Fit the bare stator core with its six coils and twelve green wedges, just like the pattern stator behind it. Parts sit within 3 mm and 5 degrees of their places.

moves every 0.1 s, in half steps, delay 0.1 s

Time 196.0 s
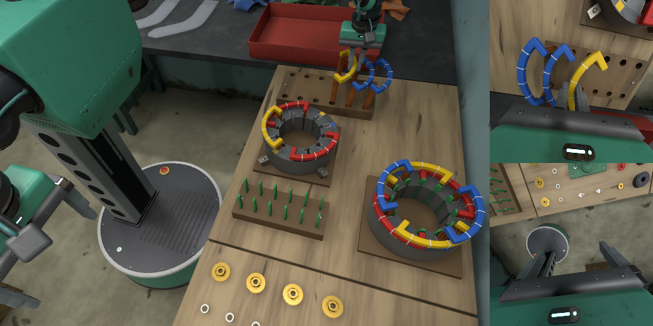C554 R429595278500600500467500406110e338532261 L566647434500600500405500530013e501584500

L487392472500498500500
L475414441500494500500
L464448414502488501500
L456476392500482500500
L452494384500478500500
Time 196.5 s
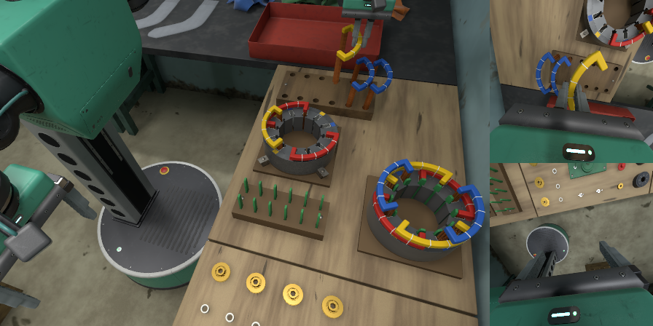C554 R429595278500600500467500406110e338531261 L560625420500600500403500524013e504577491

L451498383500478500500e524488422
L451500386499480502500
L453506390499482502500
L464532417500488500500
L476556447
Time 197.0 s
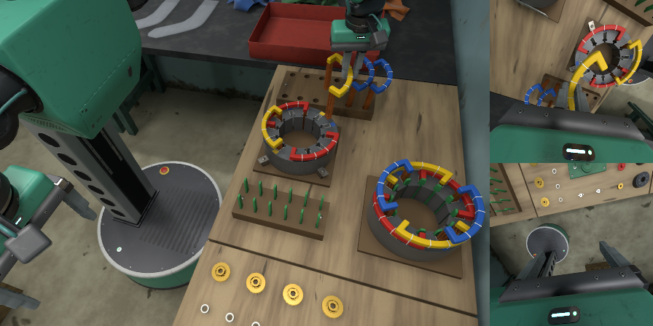C554 R429595278500600500467500406110e338531261 L549627389500600500400500506013e509576472

L489558478
L495542496
L497520503
L497504503
hold
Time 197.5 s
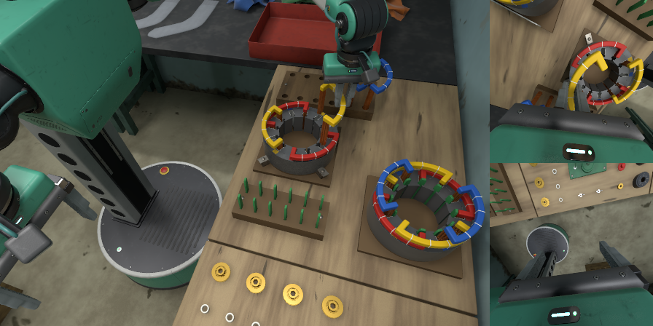C554 R429595278500600500467500406110e338531261 L547638384500600500400500505013e510581469

hold
hold
hold
L499496504
hold
hold
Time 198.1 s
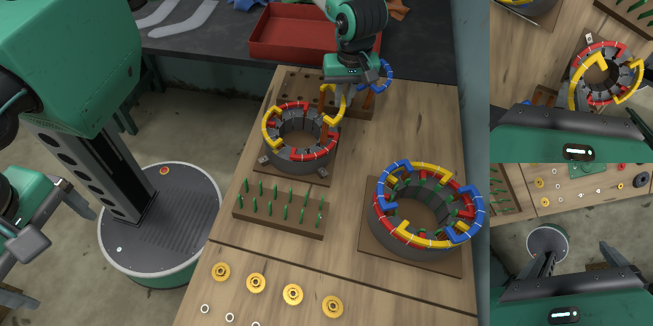C554 R429595278500600500467500406110e338531261 L547638384500600500400500505013e510581470

hold
L496504505
L496510505499498502500
L496512505
L497512503
L497512503
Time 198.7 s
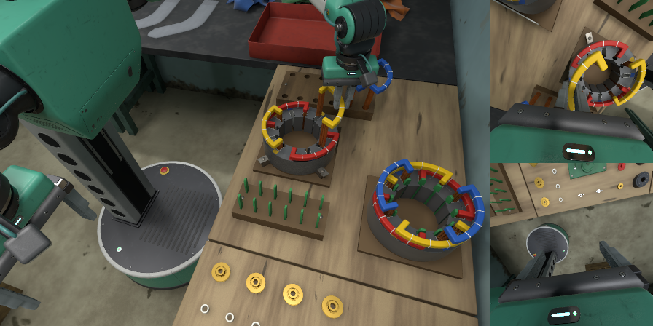C554 R429595278500600500467500406110e338531261 L546641385500600500400500504013e510582470

L499514502500498500500
L499522502
L499532502
L499542502
L499546502
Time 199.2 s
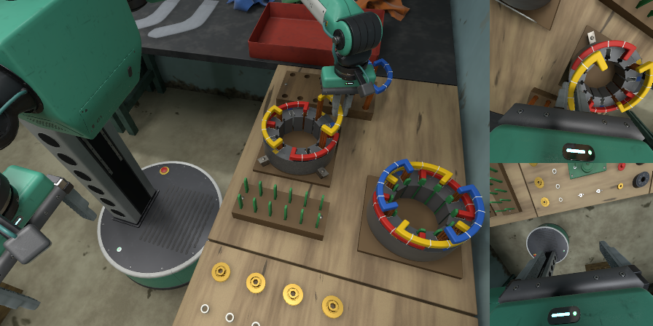C554 R429595278500600500467500406110e338531261 L546648385500600500400500503013e510585470

L497542503
L497534503
L499522502
L499514502
L499504502
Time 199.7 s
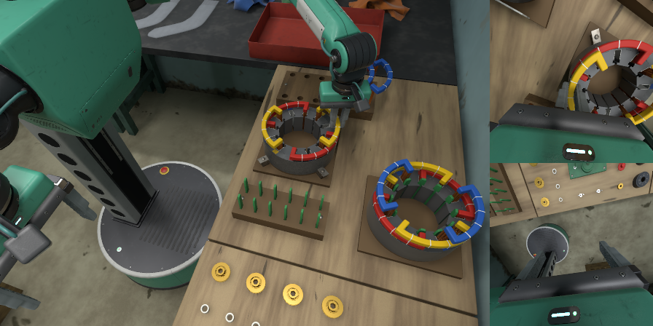C554 R429595278500600500467500406110e338531261 L547658385500600500400500503013e510591469

hold
hold
L497500503500500500513
hold
hold
hold
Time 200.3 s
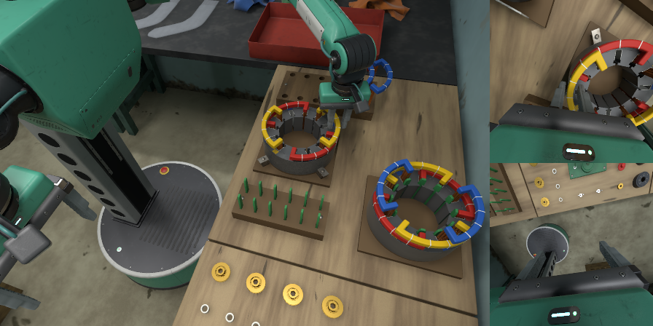C554 R429595278500600500467500406110e338531261 L546659385500600500400500503026e510591469

L499488502
L499466502
L512452520500502500506
L534452553500508500500
L556466584500514500500e492482548
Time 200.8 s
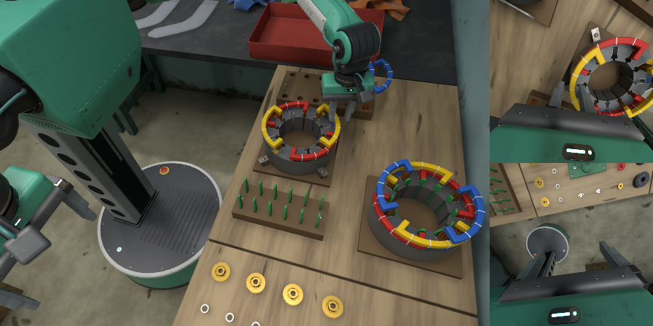C554 R429595277500600500467500406110e338531261 L548652388500600500400500505032e510588471

L568482601498518499500e489490552
L573496607498522499500e488500550
L574500609500522500500e489502540
L571498603500520500500
L566498597500518500500
